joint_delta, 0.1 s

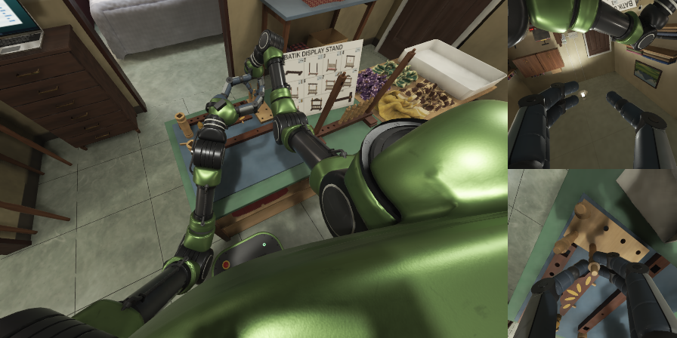R joints 16 54 60 32 -89 131, 766 -355 116, 0 0 -100, -76 -65 0, 7, tips 0 -13 145, 12 9 146, -12 13 146. L joints -41 13 123 -14 -26 -83, 492 -222 362, 24 -94 23, 91 30 27, 39, tips 0 29 145, 12 -28 146, -12 -27 146. Torso joints 485. Base. Head -26 61. Camera 93 -30 673, 43 -21 -88, -43 -90 0

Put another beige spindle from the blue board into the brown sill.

R500505507500490506493t500512495i500492497m500491496 L500500500500500500501t500500500i500500500m500500500 B500500500 E500500
